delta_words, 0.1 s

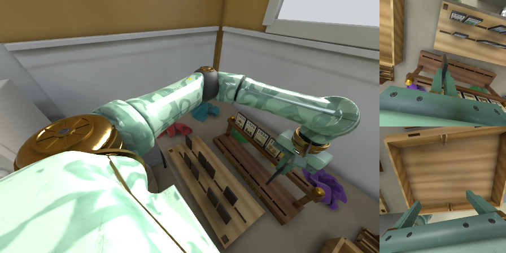R 450 425 -185, 1 100 0, 61 0 -79, 110. L 294 384 215, -1 100 -1, -52 0 85, 7. Base. Camera 1406, 0 68 73, 100 0 0

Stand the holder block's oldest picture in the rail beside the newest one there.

R right 0 L right 23 down 2 away 18 ccw 25 close 7 B500500500
